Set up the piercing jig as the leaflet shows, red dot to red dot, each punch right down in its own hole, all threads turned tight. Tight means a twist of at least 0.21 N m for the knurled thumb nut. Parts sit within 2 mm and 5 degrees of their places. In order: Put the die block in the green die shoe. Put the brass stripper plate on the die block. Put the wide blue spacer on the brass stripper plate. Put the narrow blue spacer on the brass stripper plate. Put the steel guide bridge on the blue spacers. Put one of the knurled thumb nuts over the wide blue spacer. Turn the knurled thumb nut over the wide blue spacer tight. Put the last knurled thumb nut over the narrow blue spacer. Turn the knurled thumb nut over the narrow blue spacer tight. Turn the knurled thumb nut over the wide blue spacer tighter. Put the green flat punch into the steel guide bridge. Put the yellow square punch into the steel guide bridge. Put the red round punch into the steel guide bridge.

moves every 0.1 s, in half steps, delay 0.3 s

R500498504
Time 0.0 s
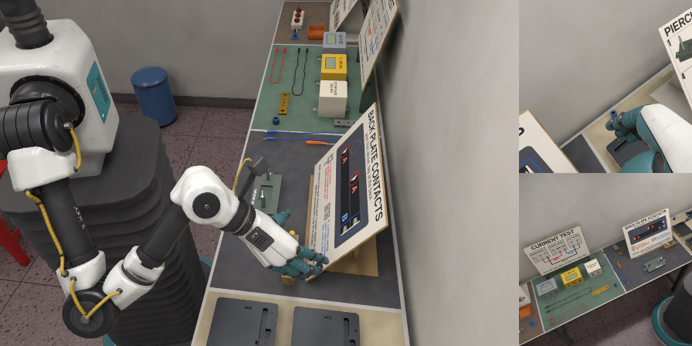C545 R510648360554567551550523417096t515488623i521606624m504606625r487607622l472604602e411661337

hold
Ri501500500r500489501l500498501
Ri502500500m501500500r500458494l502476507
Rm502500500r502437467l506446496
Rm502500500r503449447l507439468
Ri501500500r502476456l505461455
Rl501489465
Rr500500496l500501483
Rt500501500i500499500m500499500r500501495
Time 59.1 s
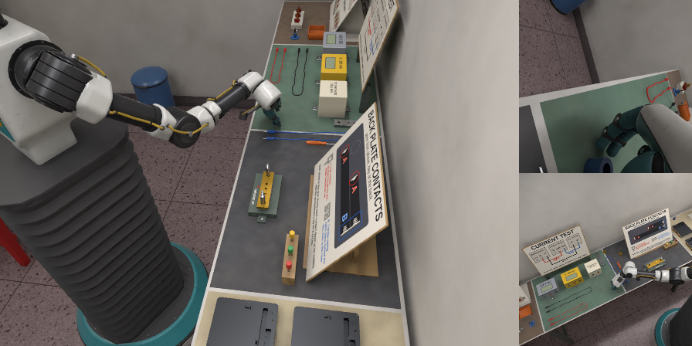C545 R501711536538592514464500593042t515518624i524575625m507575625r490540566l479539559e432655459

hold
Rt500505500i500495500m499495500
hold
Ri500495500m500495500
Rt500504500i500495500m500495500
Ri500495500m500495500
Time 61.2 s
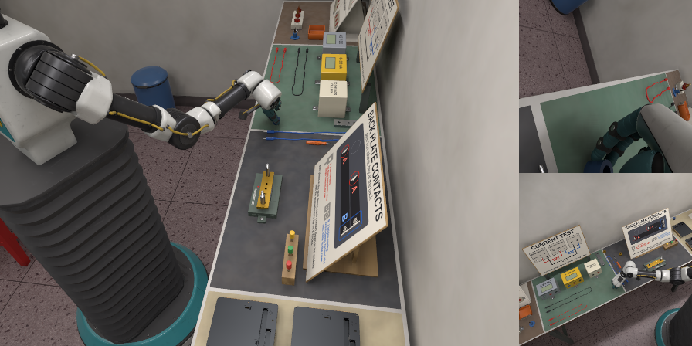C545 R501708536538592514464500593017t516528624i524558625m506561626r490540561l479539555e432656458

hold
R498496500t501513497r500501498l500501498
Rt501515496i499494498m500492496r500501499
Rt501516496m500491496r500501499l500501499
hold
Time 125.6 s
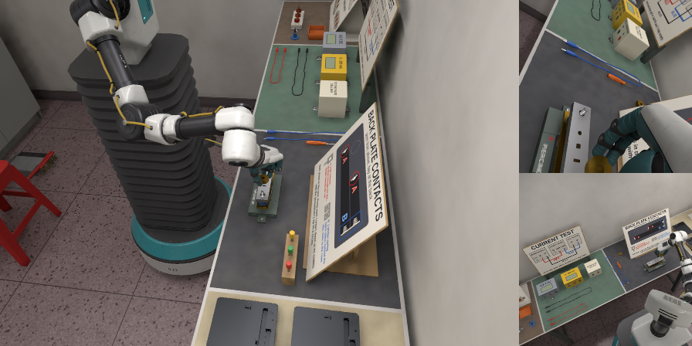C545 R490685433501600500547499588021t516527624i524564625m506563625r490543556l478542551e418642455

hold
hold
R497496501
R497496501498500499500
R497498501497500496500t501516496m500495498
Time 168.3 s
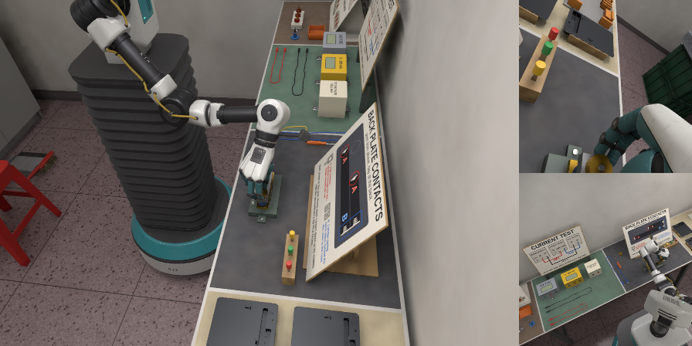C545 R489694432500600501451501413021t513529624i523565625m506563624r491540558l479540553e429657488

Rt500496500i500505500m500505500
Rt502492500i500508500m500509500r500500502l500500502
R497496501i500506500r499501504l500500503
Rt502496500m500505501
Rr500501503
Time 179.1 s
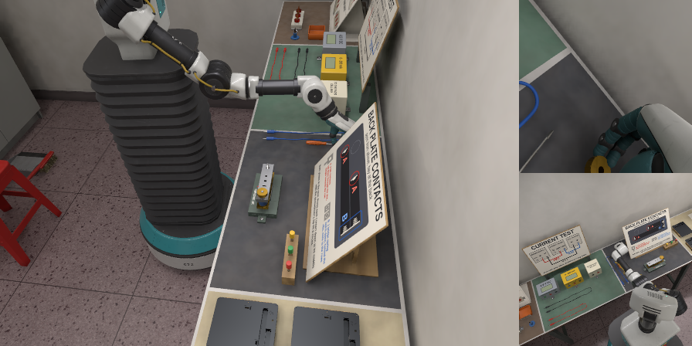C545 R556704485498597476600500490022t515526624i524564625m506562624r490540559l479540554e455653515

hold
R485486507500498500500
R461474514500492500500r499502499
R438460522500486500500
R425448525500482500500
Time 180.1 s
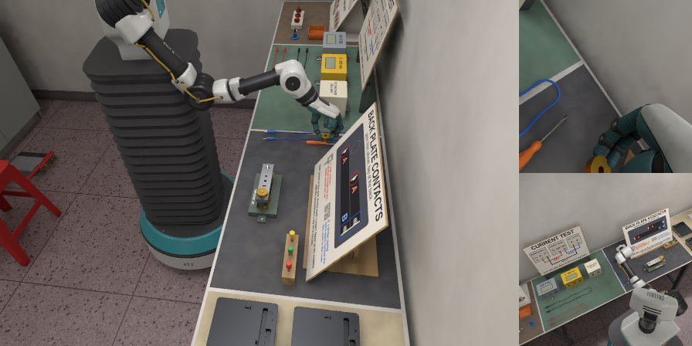C545 R539690490503597475600498507022t515526624i524564625m506562624r490543556l478542551e440665515

R491482471494428491500
R491482471497428488500
R493482473498428489500
R494484474498432489500
R496484478500444490500
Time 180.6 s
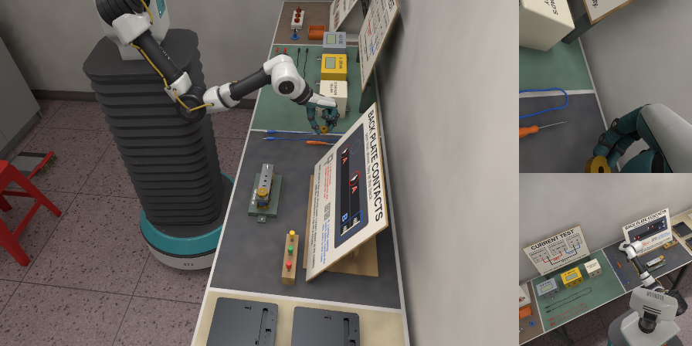C545 R538682485523595478581493558022t515526624i524564625m506562624r490543556l478542551e436663496

R496488485500462493500
R497492493501482496500
R498494499501494498500
hold
hold
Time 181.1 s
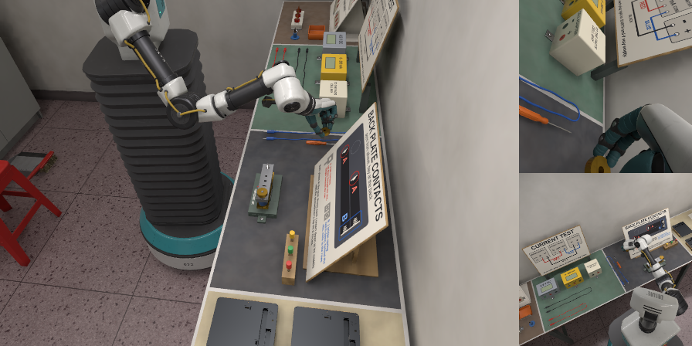C545 R538680480537592490550489586022t515526624i524564625m506562624r490543556l478542551e436656482

B498500498
B488502488
B473505474
B461507463
B458507460
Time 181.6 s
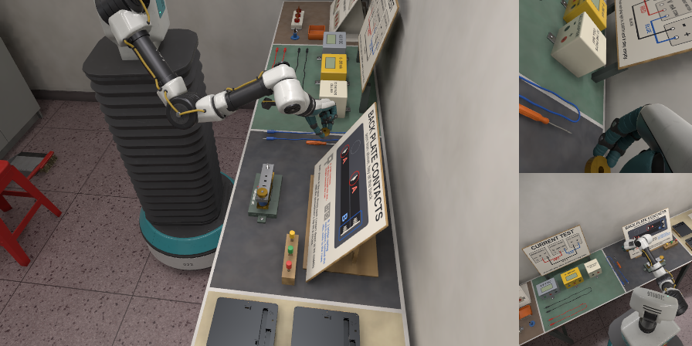C545 R536680478537592490551489585022t515526624i524564625m506562624r490543556l478542551e433656481

B465505467
B481503482
hold
hold
hold
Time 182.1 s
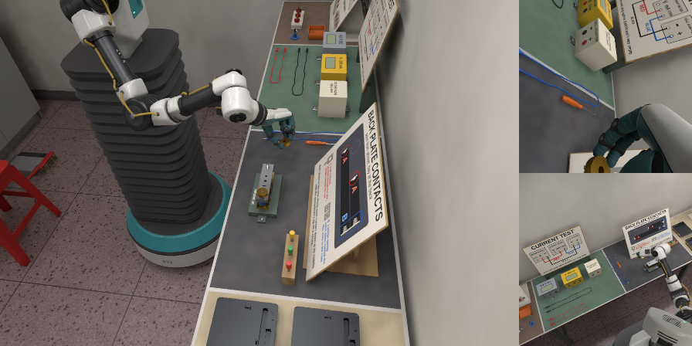C545 R503678467537592485560488579022t515526624i524564625m506562624r490543556l478542551e406656481

hold
hold
hold
hold
hold
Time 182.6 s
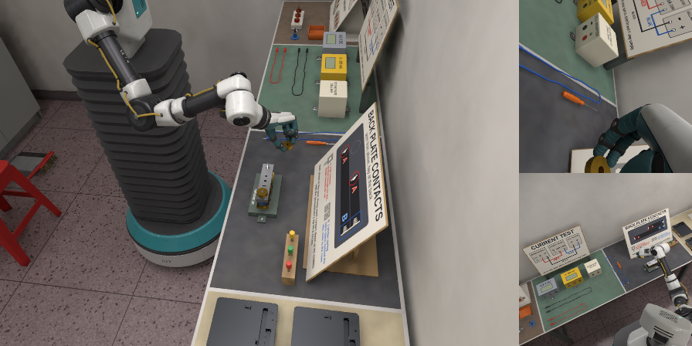C545 R507680467536592486560489579022t515526624i524564625m506562624r490543556l478542551e406656481

hold
hold
R480502491499488506500
R461510479499472515500
R444518465499460522500
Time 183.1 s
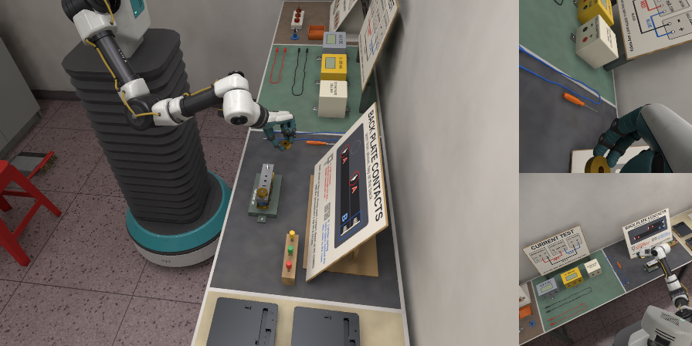C545 R507680467536592486560489579022t515526624i524564625m506562624r490543556l478542551e406656481

R438522463497454526500
R453526473498464521500
R474526489498480512500
R489516499
hold
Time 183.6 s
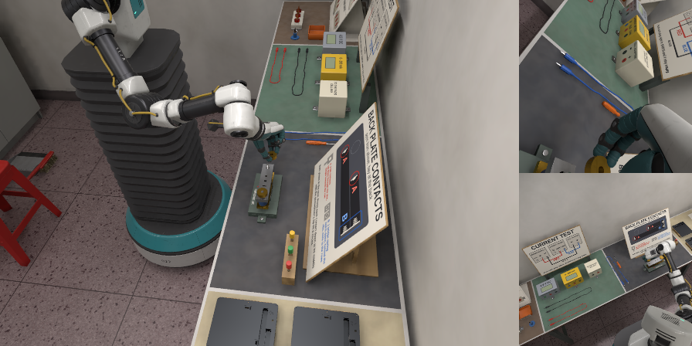C545 R494687459522597494533499595022t515526624i524564625m506562624r490543556l478542551e410649475

R497496501500500500500
hold
R499496502
hold
hold
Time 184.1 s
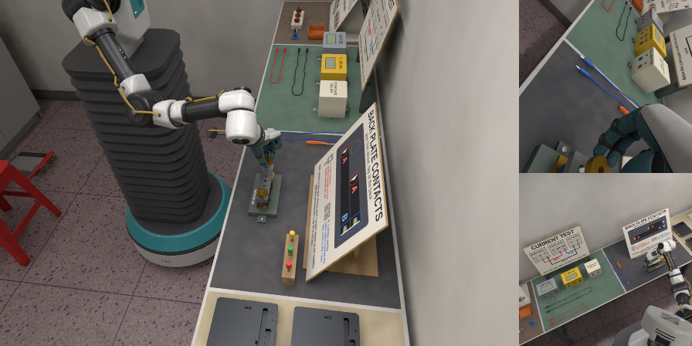C545 R493688458521598494531500595022t515526624i524564625m506562624r490543556l478542551e410649475

R498494504
R497494505
hold
hold
hold
R498496504
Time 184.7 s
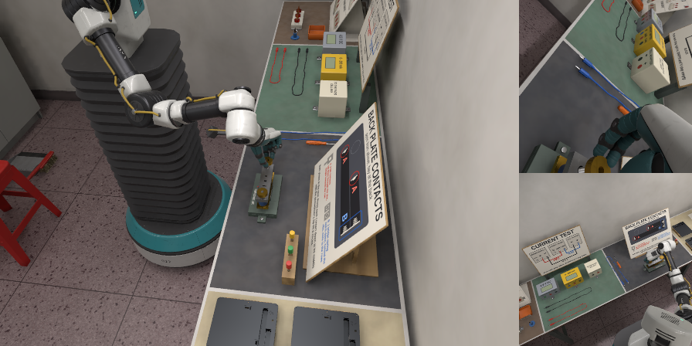C545 R493688459520598494531500595022t515526624i524564625m506562624r490543556l478542551e410649475

R497498505
R496504507
R497512505498500499500
R498516504
R499514502500502500500
R499506502500516500500
R499500502500534500500
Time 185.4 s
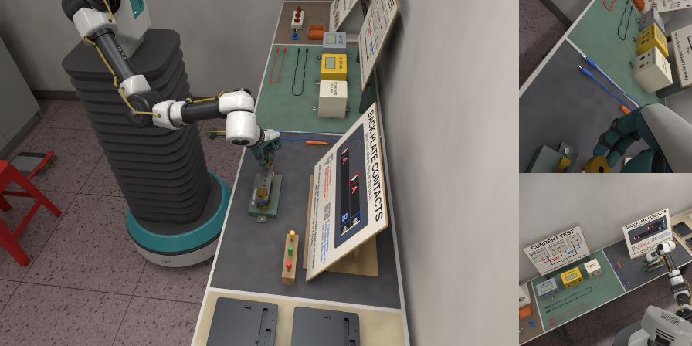C545 R493691459521598493531500595022t515526624i524564625m506562624r490543556l478542551e410650476

R498498504498564499500
R500498504498590499500
R500498504499602497500
R500498504499606497500
R502498505498606499500
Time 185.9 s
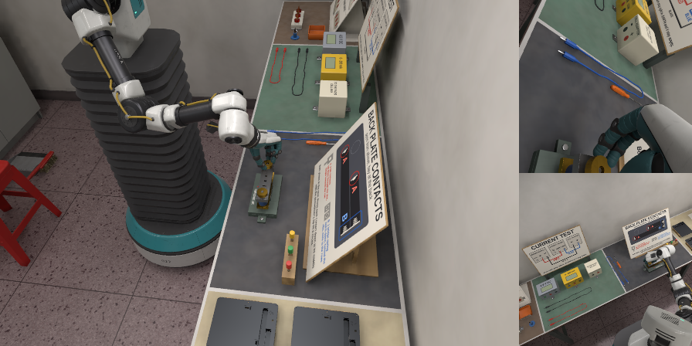C545 R493692459514598483575500567021t514527624i524563625m506562624r490543556l478542551e400657478

R503498504498604499500
R501498503498604499500
R501498503498606499500
R500498500499610502500
R500498500499616502500t504515496i498492498m501492497
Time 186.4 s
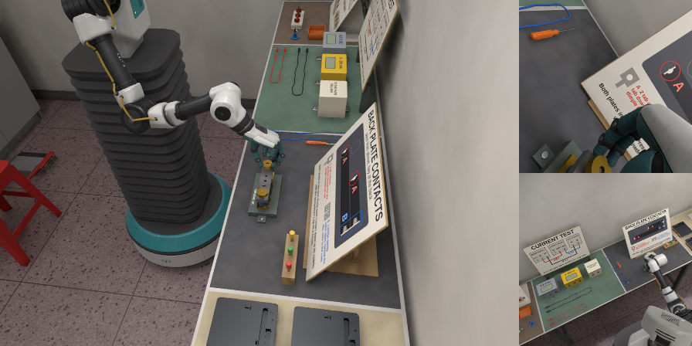C545 R494692459498598478599499488021t513527624i524564625m506563625r490543556l478542551e399667497

R500498500497620501500
R499498502497620501500
R499498502499618502500
R499498502499606502500
R497498501499592502500
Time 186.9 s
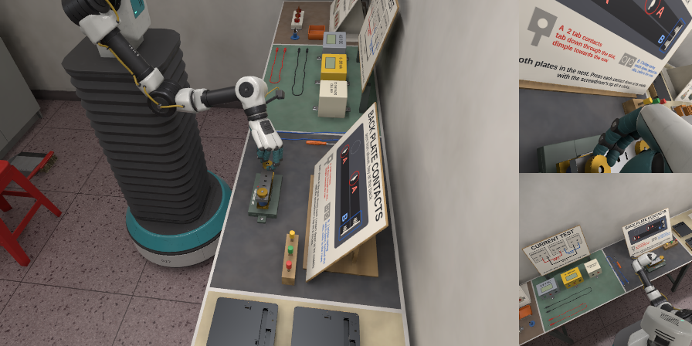C545 R493692459481598491540499408021t514527624i523564625m507563625r490543556l478542551e419661512

R496498503499582502500
R496496503499558502500
R498496504502528501500
R498496504502508501500
hold
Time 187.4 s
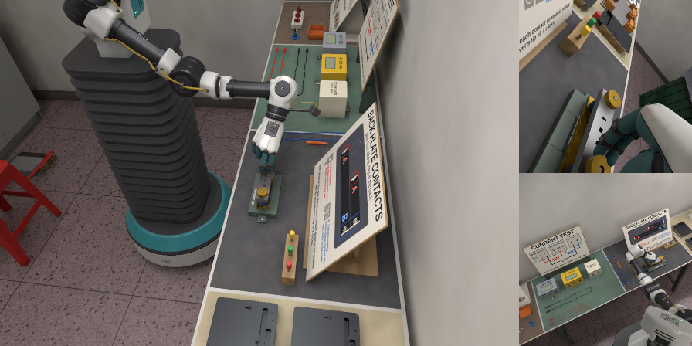C545 R493692459480598506464499407021t514527624i523564625m507563625r490543556l478542551e437643509

hold
R499498506500498500500
R499498506500492500500t502507499i499496499m500496499
R500498504500482500500t500499500i500501500m500501500
R499498506501460498500t500497500i500502500m500502500
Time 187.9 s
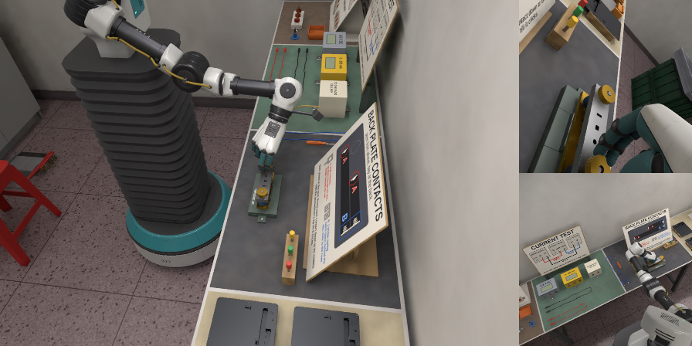C545 R493692459479598508461499408021t514527624i523564625m507563625r490543556l478542551e438641509

R497498505500438496500t499496500i500504500m500504500
R495498504499424493500t500496500m500503500
R496496503499410493500t500499500
R496496503502400492500m500501500
R495496502504392493500i500502500m500503500r500499502l500499501
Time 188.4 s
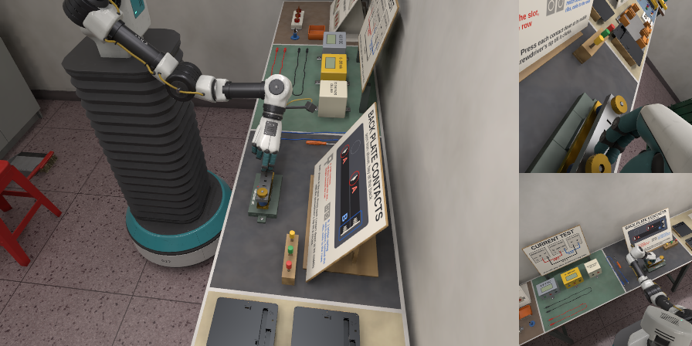C545 R493693459481598500501500400030t514523624i523569626m507567625r490543556l478542551e427655512

R495496502504390493500t500499500r500498506l501498505
R497496501506392494500r500498504l500499504
R499496502507396495500r500497504l500499503
R499494502509398496500r500498504l500500502
R497496501510402498500
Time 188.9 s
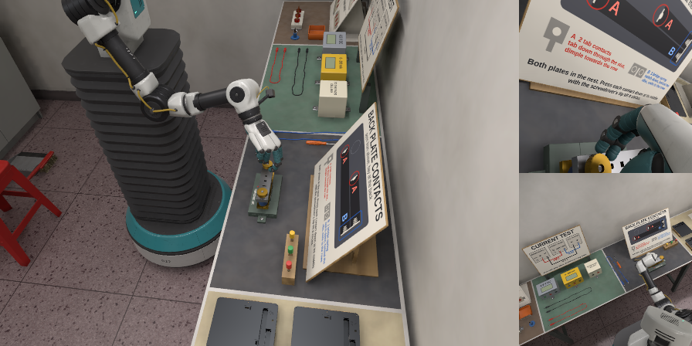C545 R493693459493599489582500443033t514523624i523571626m507570625r490541560l478540555e405667504

R497496501511402501500l501500502
R497496501511400501500r500500502
R500494500510400503500l500500502
R500494500509402505500r500501501l500500502
R500494500509406505500r500501501
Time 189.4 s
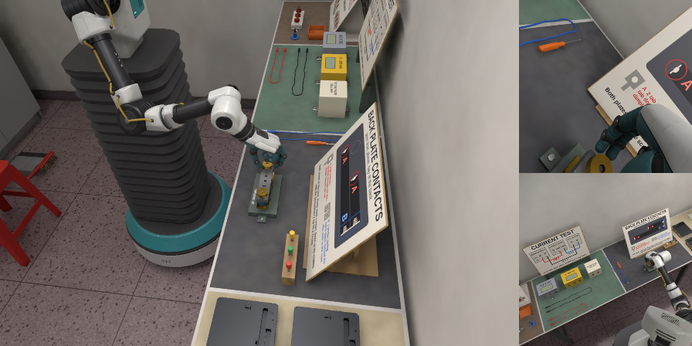C545 R493693459501600494595501530034t514522624i523571626m507571625r490539564l478540557e398660482

R499494502507418504500
R499494502504428502500
R496494503500436500500
R496494503500444500500
R497494505500468500500
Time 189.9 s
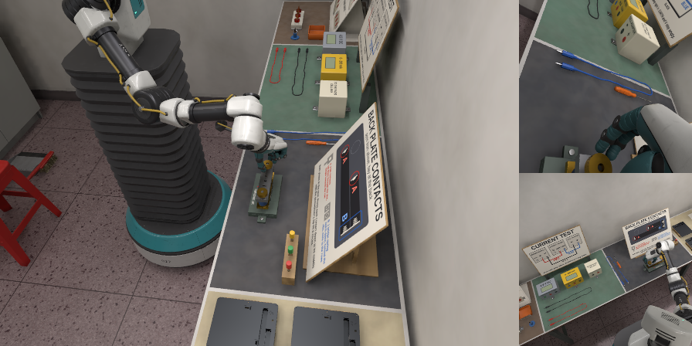C545 R494693459500600500546500589034t514522624i523571626m507571625r490540566l478540559e419645478

hold
R495496502
hold
hold
R499496502499506502500t501501501i500497500m500498500
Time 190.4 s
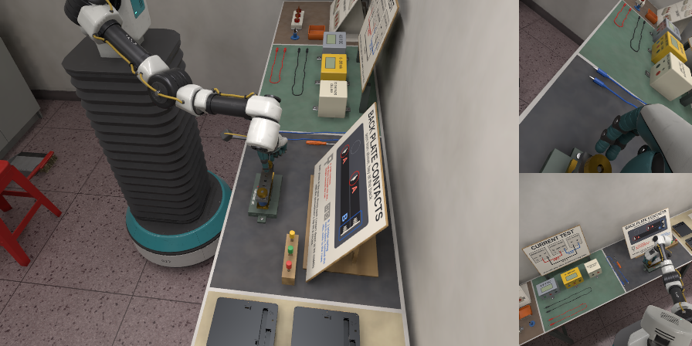C545 R494692459500600500521500598034t514522624i523571626m507571625r490540566l478540559e428636480

R499496502499514502500t501504501i500494500m500495500
R497496501498536499500
R495496502498558499500t500505500m500496500
R494496503500568500500t500506498i500497499m499499499
R496496503501576498500t501509497i500495498m499497498r500500497l501500498
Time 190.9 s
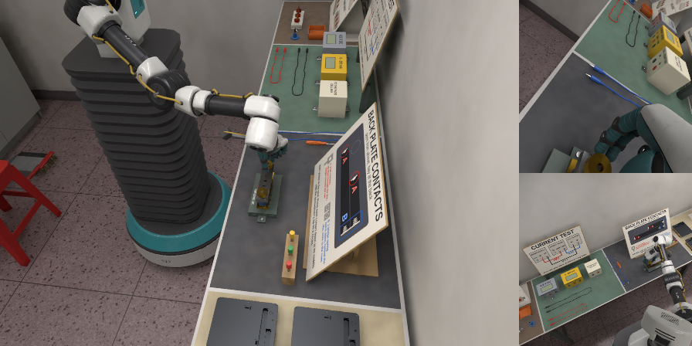C545 R494692459500600500534500594027t515525625i523567626m507567625r490540566l478540559e424640479

R499498502501590498500
R500496504501598498500t502509498i499494499m500495499r500500497l501501497
R500496504500602500500t502515496i498492498m500493498r500500497
R500496504498606499500t502518495i498490497m500492497l500500498
R501496503498608499500t502516495i499491497m500494497r500500497l500500498
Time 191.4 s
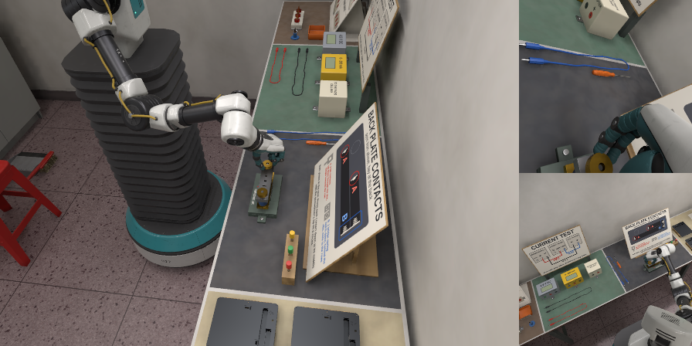C545 R493692459499600500589500546023t515528624i524566625m506566624r490540563l479540557e402656478

R501496503498610499500t503516496m500493498r500500497l500500498
R501496503500612500500t503515496i499492498m500494498l500501498
R501496503500616500500r500501497l500501498
R502496501499618502500t503514497i498493499m500495499l500501498
R501496503497620501500t502513497i498494499m500496499l500501498
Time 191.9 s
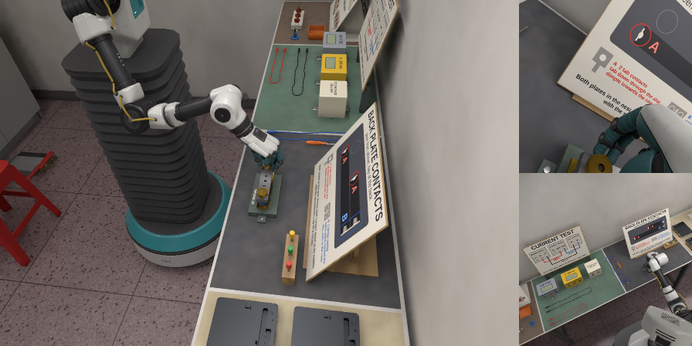C545 R493693459500600501588500453022t514528624i524565625m506564625r490540559l478541554e399667496

R501496503497624501500t502512497m500497499r500501499
R502496501499624502500t502510498i499496499m500498499
R502496501500618504500t503508499i500497499m500499500r500502499
R499496502500610504500t503506499i500498499r500501500
R499496502499596502500t504506499i500499500m500499500r500500501l501499501
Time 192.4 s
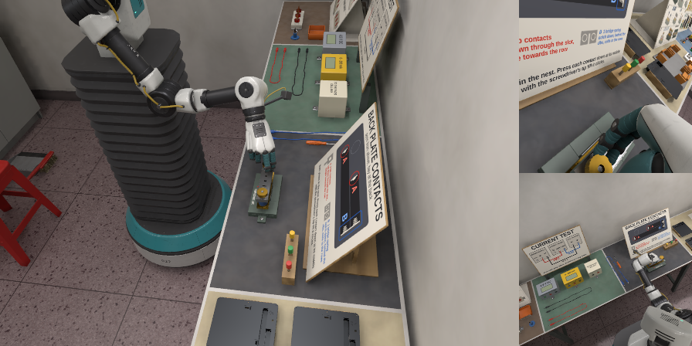C545 R493693459502600501499501400023t514527624i523564626m506564625r490541557l478542551e419661511

R496494503499558502500t503504499m500499499r500499502l501499502
Rt502503499r500499503l501499503
Ri500500499r500500503l500499503
hold
Rt500505499
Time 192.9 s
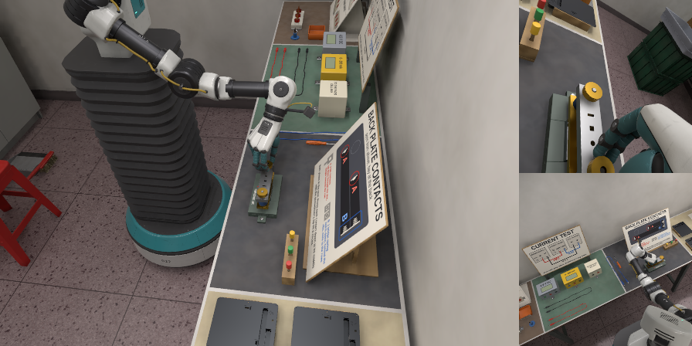C545 R494693459501600499438500422023t516527624i524564626m507566625r490541559l479541554e434647510

Rt500508499i499498500m500497499
Rt500511498i499496500m500495499r499500498l500501498
Ri499496499
Rr500501497
Rt500508498i500497499m499496499l500500498
Rt500506499i500498500m499497499
